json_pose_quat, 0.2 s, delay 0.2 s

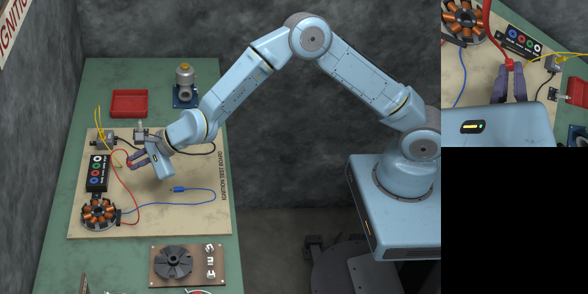R 793 24 86, 83 2 -56, 38 -75 54, 10. Camera 668 916 977, -7 -72 -69, -100 6 4
{"arm": {"position": [0.793, 0.024, 0.086], "rotation": [0.159, 0.824, 0.316, 0.442], "gripper": 0.010}}

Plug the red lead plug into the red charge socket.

{"arm": {"position": [0.832, 0.006, 0.072], "rotation": [0.036, 0.846, 0.070, 0.527], "gripper": 0.000}}
